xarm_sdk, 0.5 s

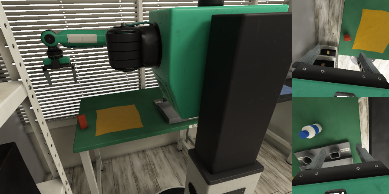R 676 -277 175, 0 0 -100, 0 -100 0, 85. L 433 545 295, 1 0 -100, 0 -100 0, 110. Base. Camera -424 304 580, 87 -19 -45, -23 -97 -3
right.set_servo_cartesian([675.9, -277.4, 175.5, -179.9, 0.3, 0.0])
right.set_gripper_position(657)
left.set_servo_cartesian([433.3, 544.7, 295.0, 180.0, -0.3, 0.1])
left.set_gripper_position(850)
base.move(0.0, 0.0, 0.0)

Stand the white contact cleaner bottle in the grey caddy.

right.set_servo_cartesian([676.0, -275.6, 175.8, -179.9, 0.3, 0.0])
left.set_servo_cartesian([433.3, 546.9, 293.6, 179.9, -0.3, 0.1])
base.move(50.6, 94.6, 0.3)
